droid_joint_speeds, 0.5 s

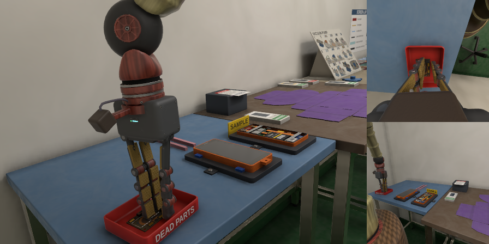R joints -69 25 25 88 2 43 123, 241 558 827, -3 -2 -100, -83 -56 4, 20. Torso joints 145. Base. Camera -174 650 1088, 91 -32 -28, -35 -93 -8

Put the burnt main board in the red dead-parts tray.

[0.00, -0.08, -0.04, 0.02, -0.01, 0.08, 0.01, 0.55, 0.000, 0.000, 0.000, 0.000]
